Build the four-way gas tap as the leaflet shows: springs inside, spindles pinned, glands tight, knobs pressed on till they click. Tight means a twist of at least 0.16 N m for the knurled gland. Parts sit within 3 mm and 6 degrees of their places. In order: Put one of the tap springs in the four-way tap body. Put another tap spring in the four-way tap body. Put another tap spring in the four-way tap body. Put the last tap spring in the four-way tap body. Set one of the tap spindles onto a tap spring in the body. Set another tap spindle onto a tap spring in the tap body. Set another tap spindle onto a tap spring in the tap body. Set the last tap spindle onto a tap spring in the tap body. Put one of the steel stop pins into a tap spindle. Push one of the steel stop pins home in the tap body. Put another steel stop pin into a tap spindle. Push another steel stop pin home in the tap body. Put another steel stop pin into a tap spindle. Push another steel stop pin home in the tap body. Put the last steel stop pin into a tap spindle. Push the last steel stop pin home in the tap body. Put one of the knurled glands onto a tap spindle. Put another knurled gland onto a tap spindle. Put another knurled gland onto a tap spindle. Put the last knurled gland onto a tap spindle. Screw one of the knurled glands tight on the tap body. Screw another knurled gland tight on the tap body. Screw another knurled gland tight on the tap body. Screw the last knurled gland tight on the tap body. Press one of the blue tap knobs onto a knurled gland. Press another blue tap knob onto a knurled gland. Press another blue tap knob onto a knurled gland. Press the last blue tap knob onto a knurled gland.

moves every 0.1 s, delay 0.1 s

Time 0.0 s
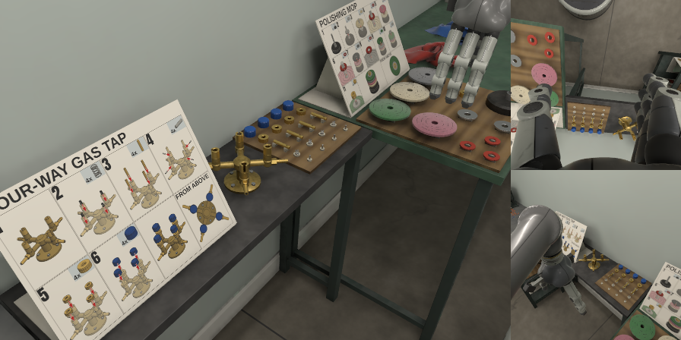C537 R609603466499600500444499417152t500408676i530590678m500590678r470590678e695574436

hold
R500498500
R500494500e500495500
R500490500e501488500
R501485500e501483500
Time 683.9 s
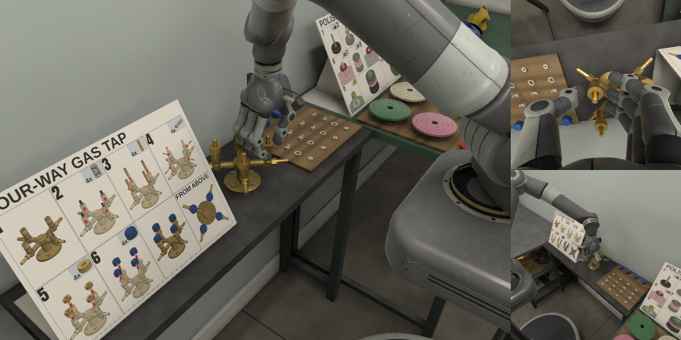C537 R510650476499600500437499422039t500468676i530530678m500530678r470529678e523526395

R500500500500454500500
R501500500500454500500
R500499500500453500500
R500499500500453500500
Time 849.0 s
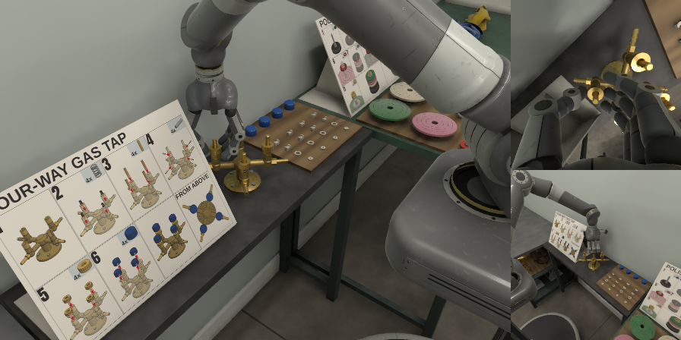C537 R480650473501600499599499517026t500474676i530519678m500524678r470520678e520530399

Rt500509497r500497499
R501500500500507500500t500509497i500497499m500494498r500497499
R501500500500515500500t500508498e497504495
R501500500500525500500
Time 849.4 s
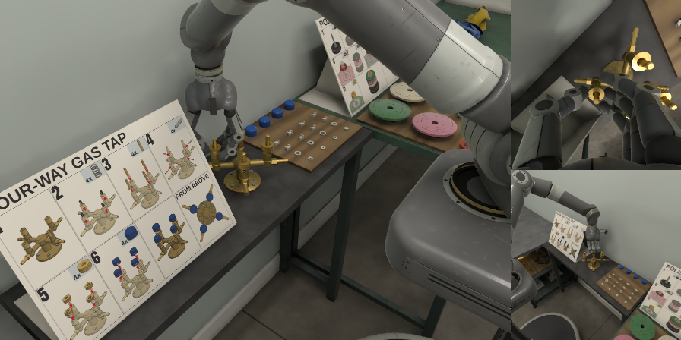C537 R480650473501600499600499509024t500476675i530515676m500524678r470516677e519530398

R501500500500534500500
R501500500500537500500m500493498
R501500499500538500500
R501500499500538500500
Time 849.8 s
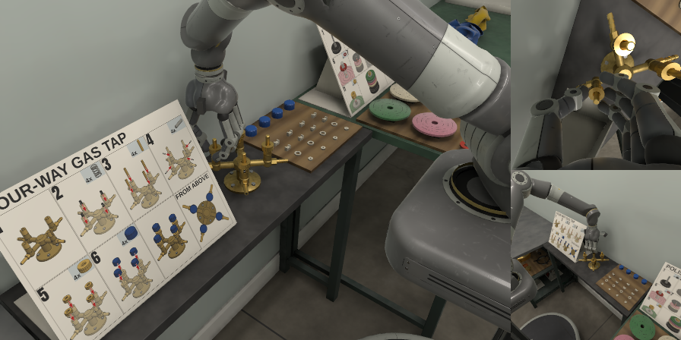C537 R480650473500600499591499459024t500476675i530514676m500524678r470515676e517533395

R501500499500538500500
R501500499500538500500
R501500499500538500500
R500500499500538500500
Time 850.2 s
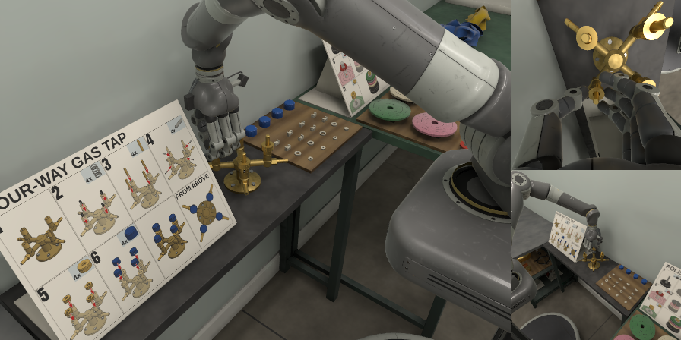C537 R480650473500600499553500415024t500476675i530514676m500524678r470515676e515535393

R500500499500538500500
R500500499500538500500
R500500499500538500500
R499500499500537500500
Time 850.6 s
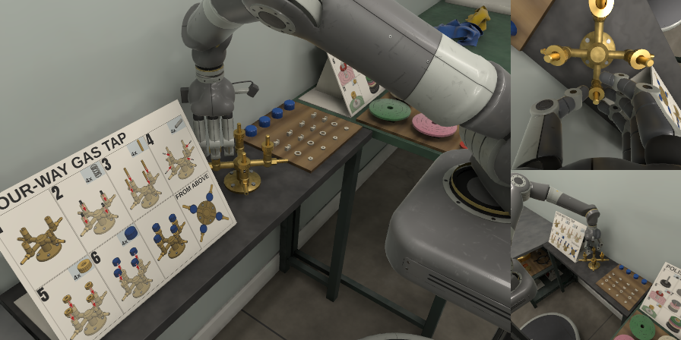C537 R480650473499600500495500400024t500476675i530514676m500524678r470515676e514537391

R499500499500537500500
R499500499500538500500
R499500499499538500500
R499500500500538500500
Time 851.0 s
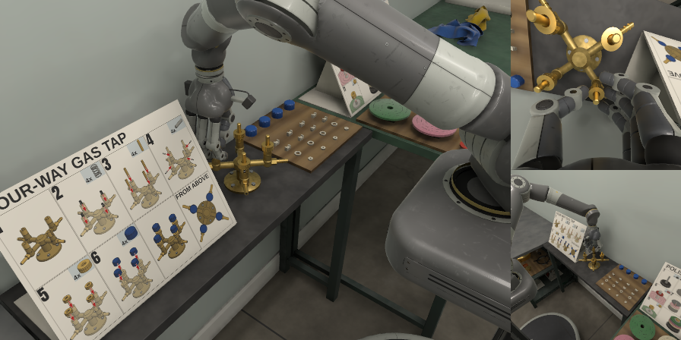C537 R480650473499600500441500420024t500476675i530514676m500524678r470515676e513539390

R498500500500538500500
R499500499500538501500
R499500500500537501500
R498500500500538500500
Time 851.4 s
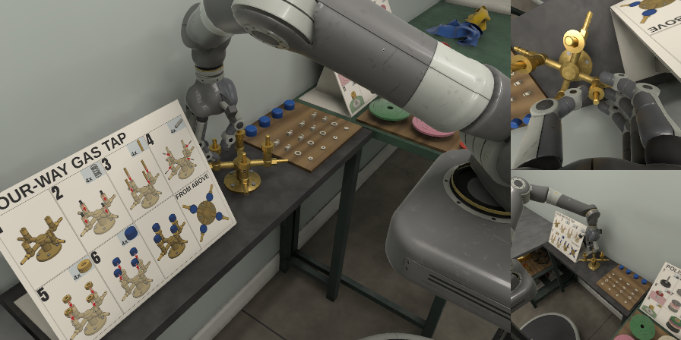C537 R480650473499600501406499466024t500476676i530514676m500524678r470515676e512541388

R498500500500538500500
R498500501500531500500e497506497
R499500501500522500500t500509497
R499500501500513500500
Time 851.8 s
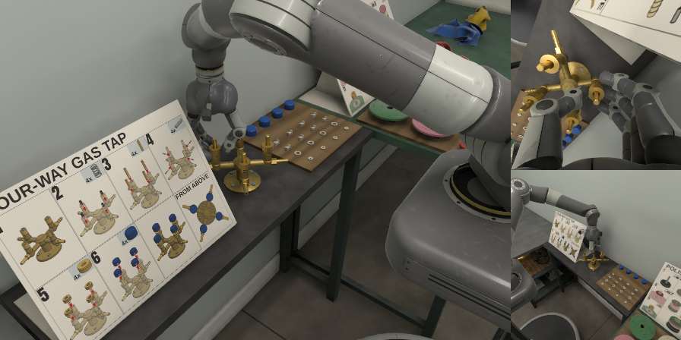C537 R480651473500600501401500517024t500476676i530514676m500524678r470515676e511543387

hold
hold
Rt500507498m500494499
Rt500503499m500497499
Rt500499500m500501500r500501500
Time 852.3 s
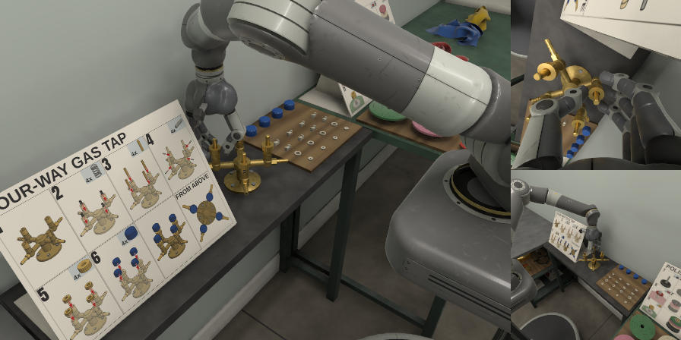C537 R480650473500600501403500525026t500475676i530514676m500524678r470515676e511543387

Rt500498500i500502500m500502500r500502500
R499500501t500497500i500504500m500503500r500504500
Rt500496500i500505500m500504500r500505500
Rt500494500i500511501m500505500r500511501
Rt500494500i500511501m500503500r500510501
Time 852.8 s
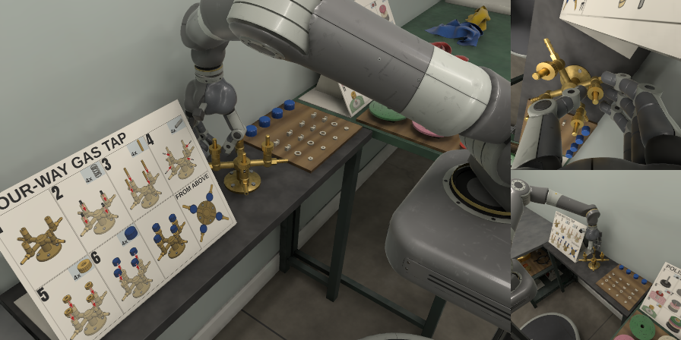C537 R479650473500600501403500525034t500471676i530520676m500528678r470521677e511543387

Rt500497500i500509501r500508501
Ri500505501
Rr500502501
R500500500499494500500
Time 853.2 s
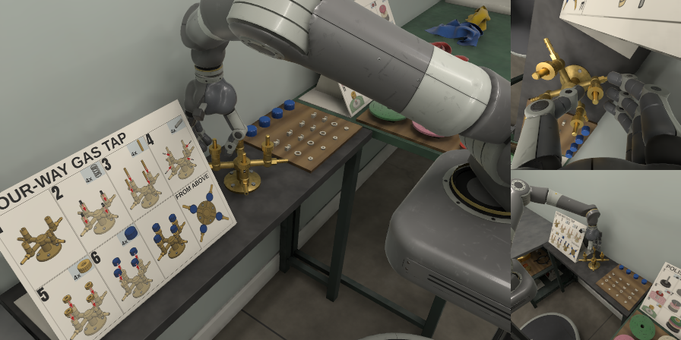C537 R479651473500600501403500524038t500468676i530528678m500530678r470528678e511543388

R500500500498486500500i500501500
R500500501497475501500
R500500501495464502500
R501500501495459502500
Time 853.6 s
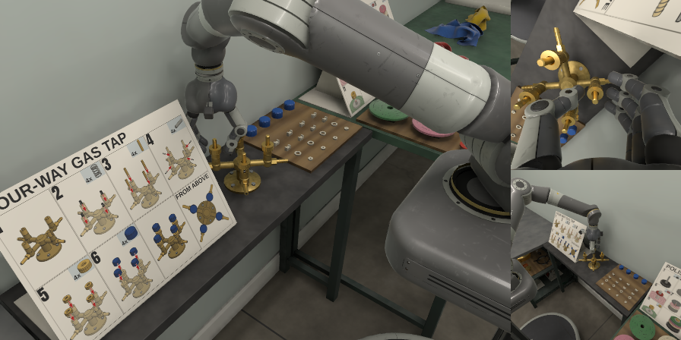C537 R479651473499600496401499487038t500468676i530529678m500530678r470529678e511541392

R501499502496458503500
R500499500497458504500
R500500500498459504500
R500500500500458504500e500499502
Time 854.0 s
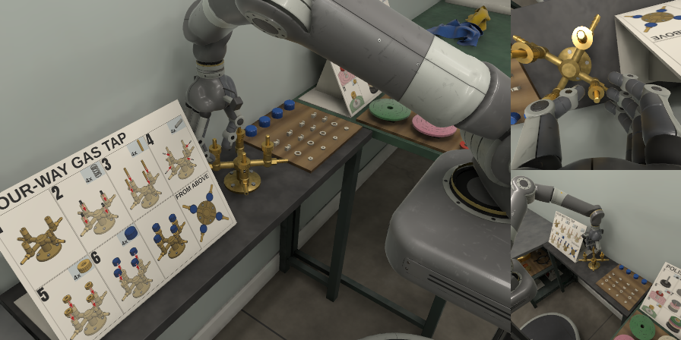C537 R479651473499600490430492429038t500468676i530529678m500530678r470529678e513539397

R500500500500458504500
R500500499500458504500
R501500500500458504500
R501500500500458504500
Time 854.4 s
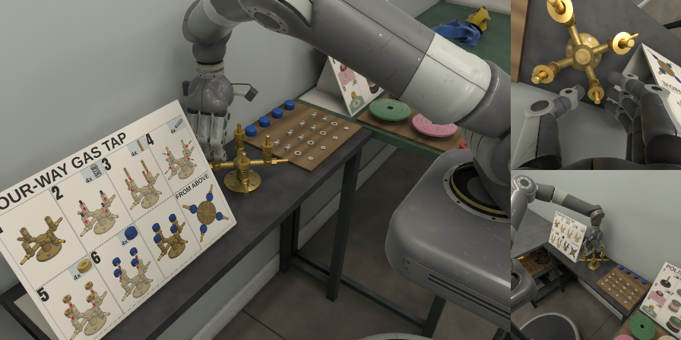C537 R480651473499599489488489401038t500468676i530529678m500530678r470529678e514538398

R500500500500459504500
R500500500501459504500
R500499500501458504500
R501499500502458504500
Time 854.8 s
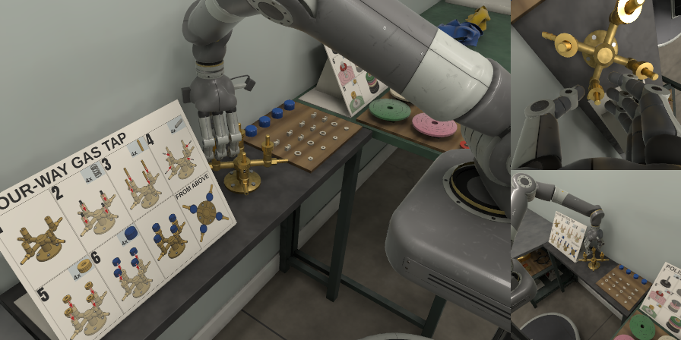C537 R480650473500599490552491415038t500468676i530529678m500530678r470529678e515536399

R501500500504458503500
R501500499505458503500
R500499498505459502500e503495491
R500499499504458501500
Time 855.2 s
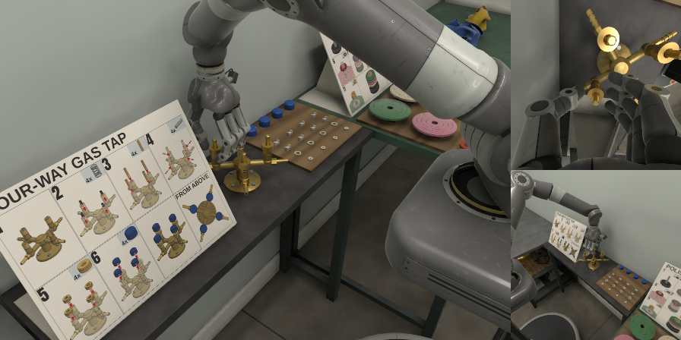C537 R480650473500600496593498464038t500468676i530529678m500530678r470529678e517533397

R499500500503459500500
R500500501501467500500
R501500500500478500500t500503500i500498500m500498500r500497500
R501500500500489500500t500511500i500490500m500489500r500489500
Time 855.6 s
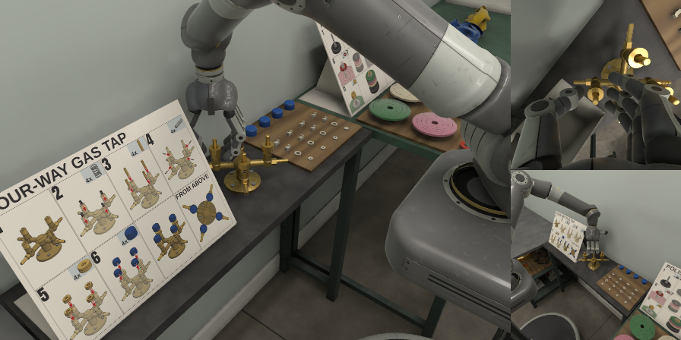C537 R480650473501600499599499514038t500468676i530529678m500529678r470529678e518531397

R500500499500496500500t500512500i500489500m500488500r500489500
Rt500502500i500499500m500499500r500499500
Rt500503498i500501499m500500499r500500499
Rt500506497i500501499m500498498r500500499
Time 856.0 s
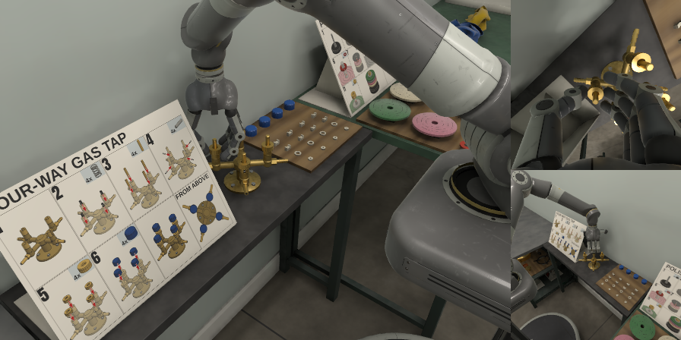C537 R480650473501600499598499517027t500473676i530523678m500524678r470522678e519531397

Rt500509496i500498499m500496498r500497498
Rt500510497i500496500m500495499r500496499
hold
Rt500508498i500498500
Rt500508498i500498500m500494499r500498500
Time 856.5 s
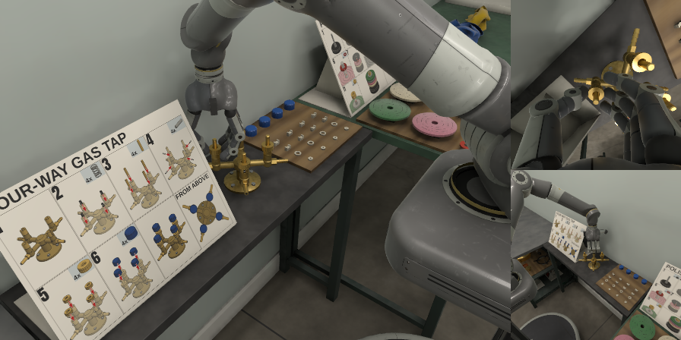C537 R480650473501600499599499517024t500476675i530520677m500524678r470518677e518531397

hold
Rt500509498
R501500501500501500500
R501500501500507500500t500509497
R502500500500515500500m500493498
R502500500500525500500
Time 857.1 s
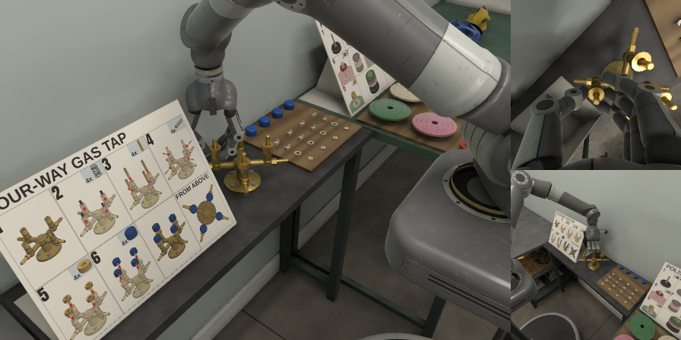C537 R480650473501600499600499510024t500476676i530518677m500524678r470517677e518532397

R502500500500534500500
R501500500500538500500
R501500500500538500500
R501500500500538500500
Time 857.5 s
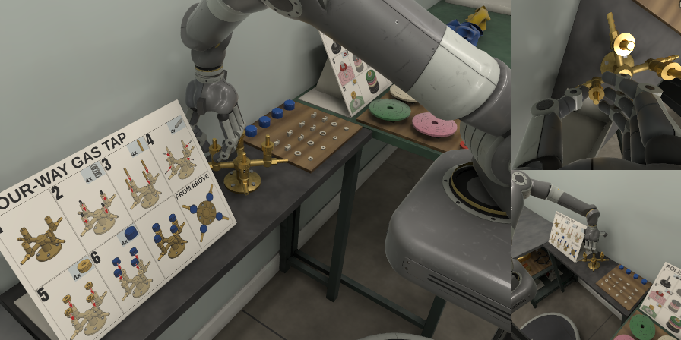C537 R480650473500600499591499459024t500476676i530518677m500524678r470517677e516534394

R501500499500539500500
R501500499500539500500
R501500499500538500500
R500500499500538500500
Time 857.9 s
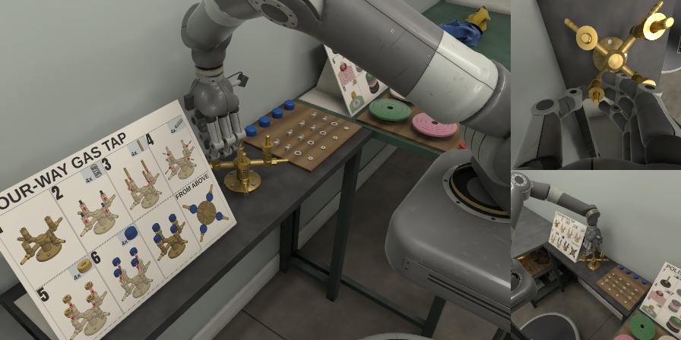C537 R480651473500600499553499415024t500476676i530518677m500524678r470517677e515536392

R500500499500538500500
R500500499500538500500
R500500499500538500500
R500500499500538500500
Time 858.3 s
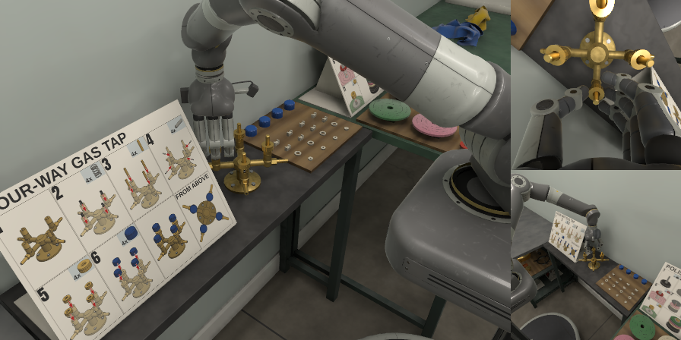C537 R480651473499600499496499400024t500476676i530518677m500524678r470517677e513538391

R499500499500538500500
R499500499500538500500e496507495
R499500499500537500500
R499500499500538500500
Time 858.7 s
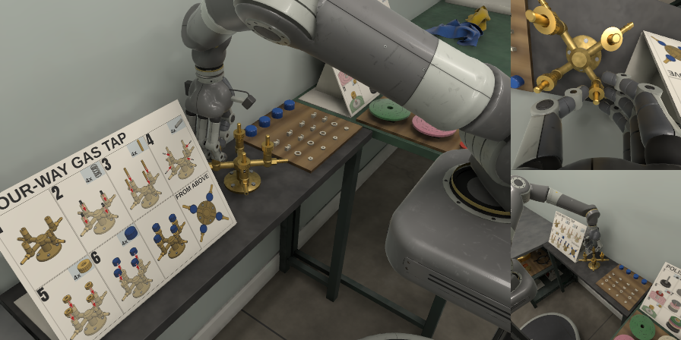C537 R480651473499600500441500420024t500476676i530518677m500524678r470517677e512540389

R499500500500538500500
R499500500500538500500
R499500500500538500500t500508498
R499500500500537500500
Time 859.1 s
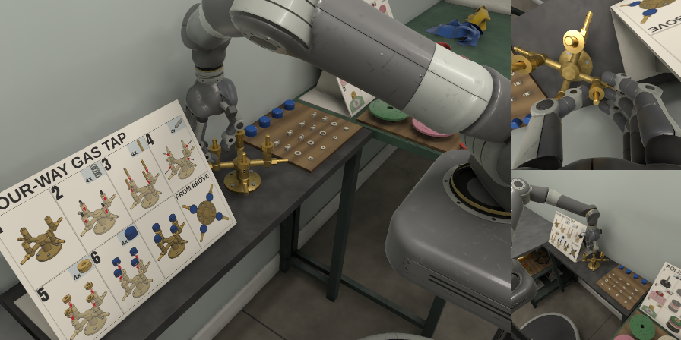C537 R480651473500600501406500467024t500476675i530518677m500524678r470517677e511542388

R499500500500537500500
R499500501500531500500
R499500501500523500500
R499500501500513500500
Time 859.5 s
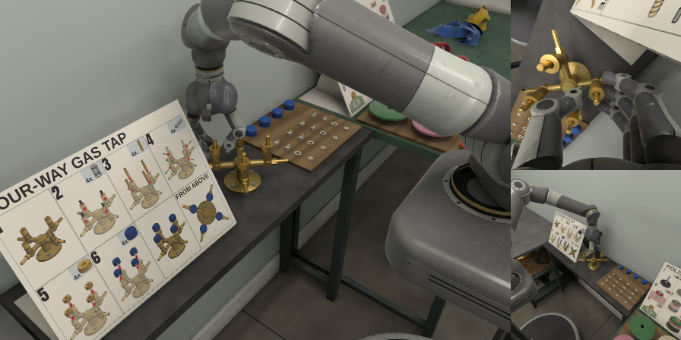C537 R480651473500600501401500517024t500476676i530518677m500524678r470517677e511543387

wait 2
Rt500507498m500494498
Rt500503499m500497499
Rt500499500m500501500
Rt500498500i500502500m500502500r500502500
R499500501t500497500i500504500m500503500r500504500
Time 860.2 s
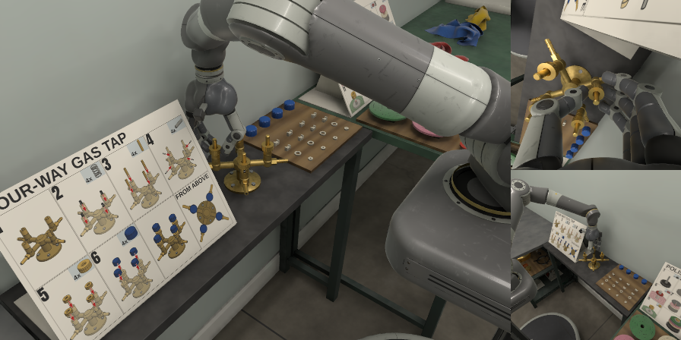C537 R480651473500600501403500524026t500475676i530518677m500524678r470517677e511543388

Rt500496500i500505500m500504500r500505500
Rt500494500i500508501m500505500r500509501
Rt500494500i500507501m500503500r500509501
Rt500497500i500506501
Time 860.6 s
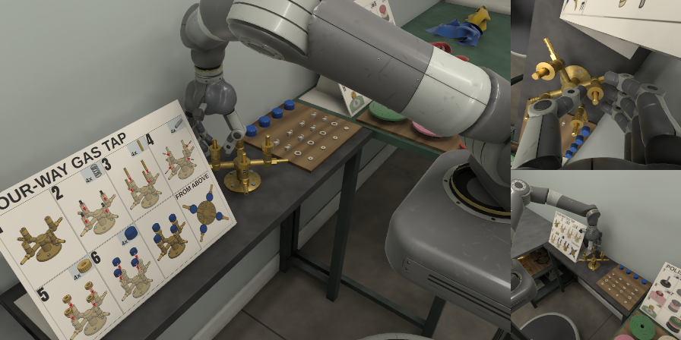C537 R479651473500600501403500524035t500470676i530525677m500529678r470523677e511543388

hold
hold
R500500500500495501500
R500500500499487501500
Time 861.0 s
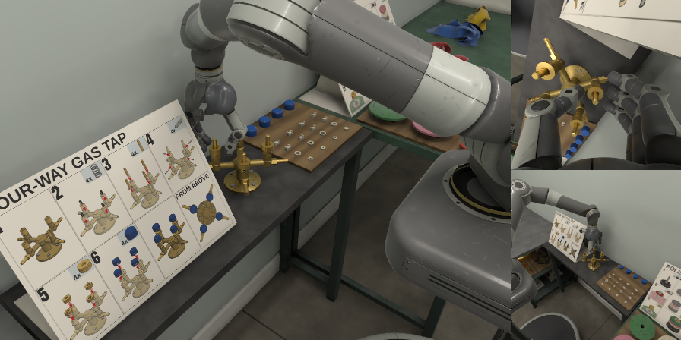C537 R479651473500600501403500523038t500468676i530529678m500529678r470528678e511543388

R501500501497475501500r500501501
R500500502495463501500e500499514
R500500502495459502500r500501500
R500501501495459503500
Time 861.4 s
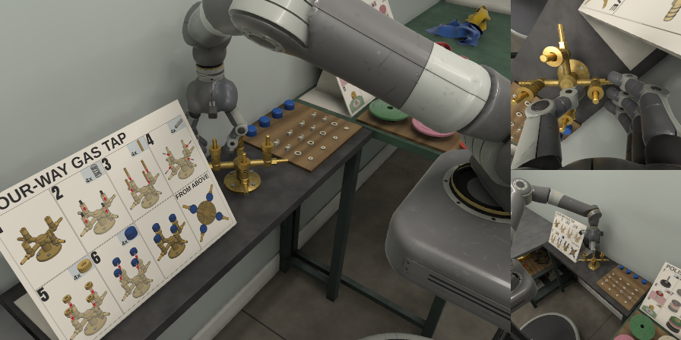C537 R479651473499600495402498479038t500468676i530529678m500529678r470529678e511542393

R501500500497458503500
R501499500499458504500
R500499499500458504500
R500500500500458504500
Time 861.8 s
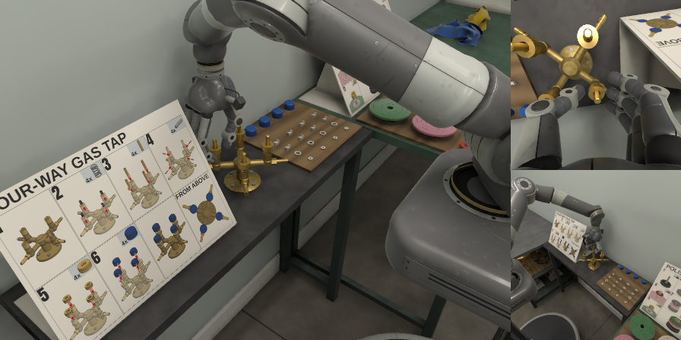C537 R479651473499600490436492424038t500468676i530529678m500529678r470530678e512540396

R500501500500458504500
R501500500500458504500
R501500500500459504500
R500500500500459504500e502498501
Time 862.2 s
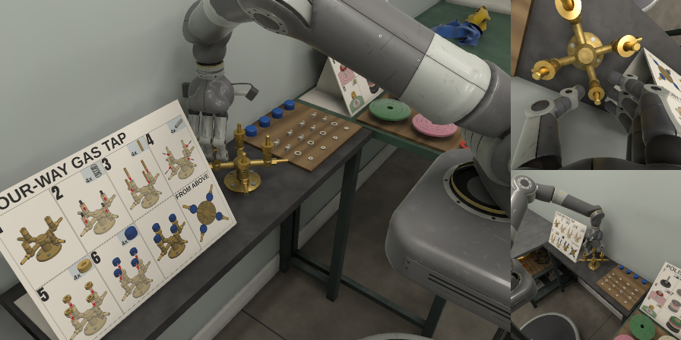C537 R480651473499599490496490401038t500468676i530529678m500529678r470530678e514538398

R500500500501458504500
R500499499501458504500
R500499499502458504500
R500500500504458503500
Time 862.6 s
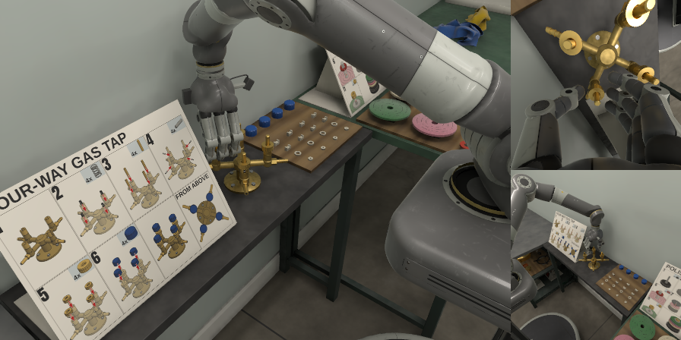C537 R480651473500600490558492419038t500468676i530529678m500529678r470530678e515536398

R500500499505458502500
R500499498505458502500
R501500499504458501500e502495494
R501500500502459500500
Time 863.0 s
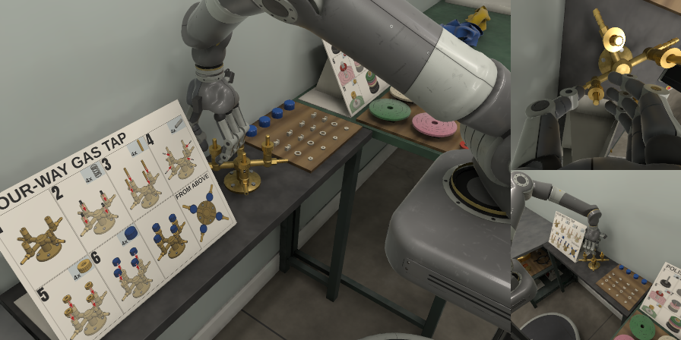C537 R480651473500600497596499472038t500468676i530529678m500529678r470530678e516534395

R500500500501467500500
R499499501501478501500t500504500i500497500m500497500r500498500
R500500500500488500500t500512500i500489500m500489500r500490500
Ri500489500m500488500r500489500
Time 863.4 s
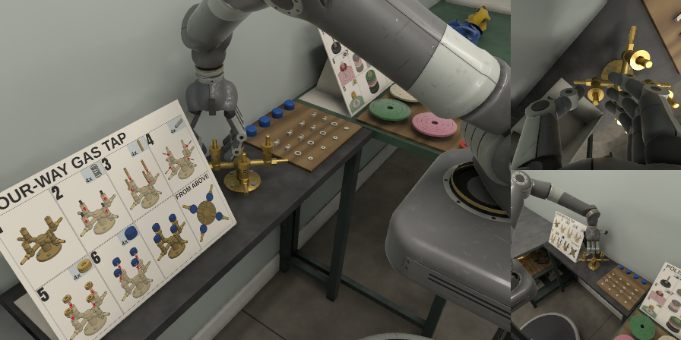C537 R480651473501600499599499516036t500469676i530528678m500528678r470529678e517532396

R500500500t500503499i500499499m500499499r500499500
Rt500504498i500500499m500498498r500500499
Rt500508497i500499499m500495498r500500499
Rt500510496m500494498r500497499
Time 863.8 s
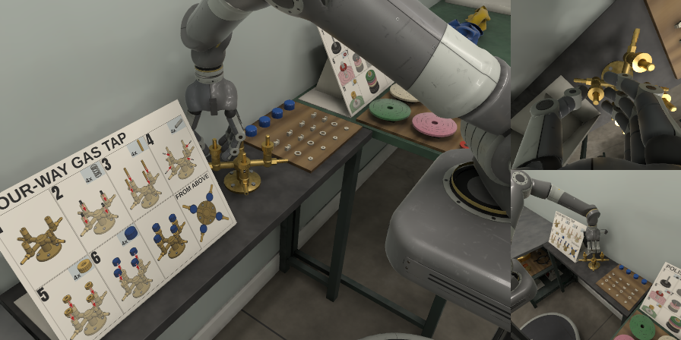C537 R480651473501600499599499517026t500475676i530522677m500524678r470523677e517532396

Ri500496499r500497499
Rt500509497m500493498r500497499
hold
Rr500499500
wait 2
R502499500500508500500
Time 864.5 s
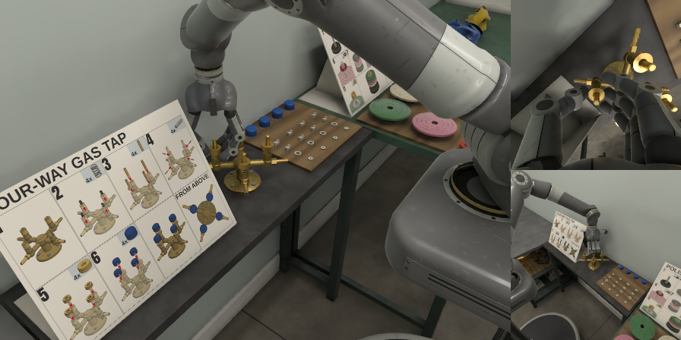C537 R480651473501600499599499517024t500476675i530518677m500524678r470520676e517532396

R502499500500518500500
R502500500500527500500
R502500500500535500500
R501499500500538500500
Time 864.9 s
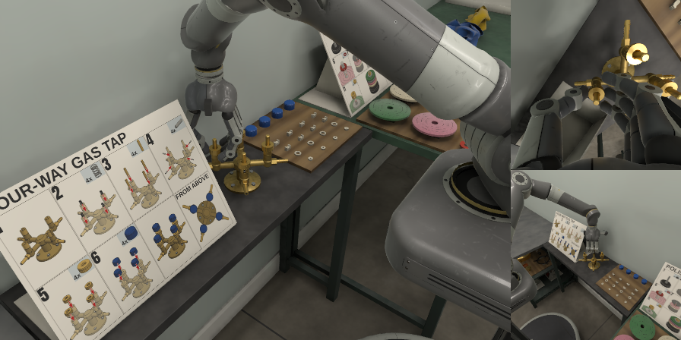C537 R480651473501600499599499485024t500476676i530518677m500524678r470519676e516534395

R501499500500539500500
R501500500500539500500
R501500499500538500500i500499500m500492498
R501499499500538500500
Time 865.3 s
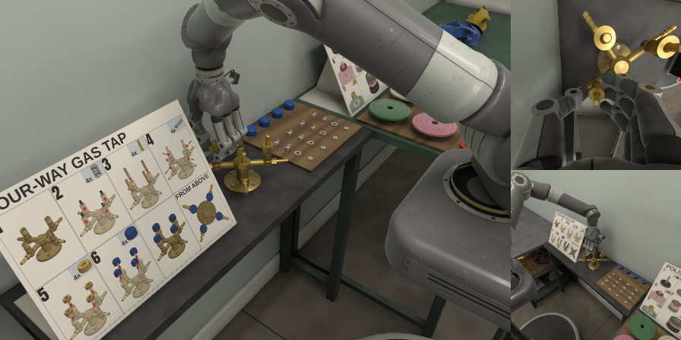C537 R480651473500600499573499432024t500476676i530518677m500524678r470519676e515536393

R501499499500538500500e496507493
R500500499500538500500
R500500499500538500500
R500499499500538500500
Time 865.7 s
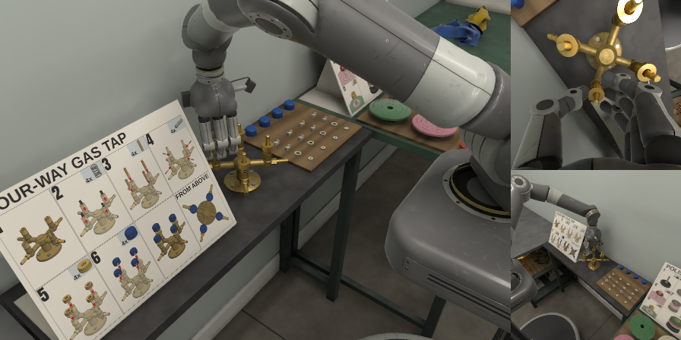C537 R480651473499600499522499402024t500476676i530517676m500524678r470519676e513539390

R500499499500537500500
R499500499500537500500
R499500499500538500500
R499500499500538500500
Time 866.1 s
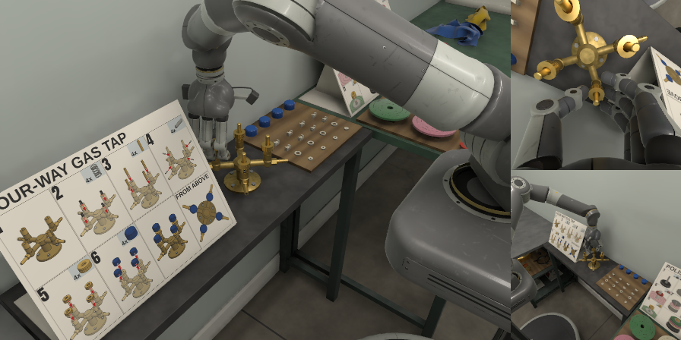C537 R480651473499600500464499407024t500476676i530517676m500524678r470519676e512540389

R499500500500538500500
R499499500500538500500
R499499500500538500500
R499500500500538500500
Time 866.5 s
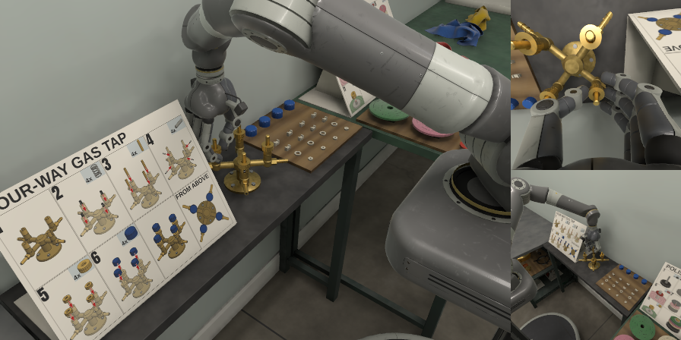C537 R480651473499600500418500443024t500476676i530517676m500524678r470519676e511542388

R498500500500538500500
R498500500500537500500
R499500500500536500500
R499499500500530500500e497505497
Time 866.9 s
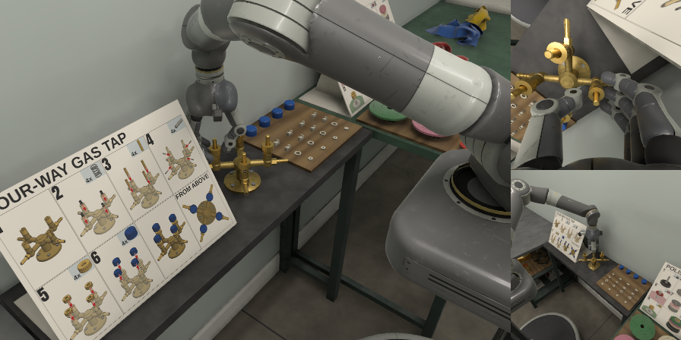C537 R480651473500600501400500498024t500476676i530517676m500524678r470519676e510543387

R499500501500521500500
R499500501500511500500
hold
hold
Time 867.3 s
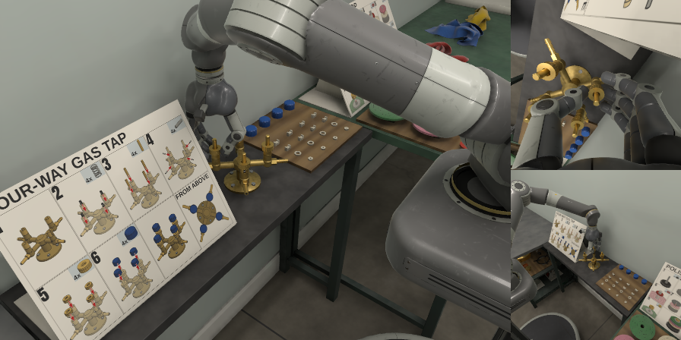C537 R480651473500600501403500525024t500476676i530517676m500524678r470519676e510544387

Rt500507498m500494498
Rt500502499m500498499
Rt500499500i500501500m500501500r500501500
Rt500498500i500503500m500502500r500502500
Rt500497500i500504500m500504500r500504500
Rt500496500i500505500m500505500r500505500
Rt500494500i500508501r500506501
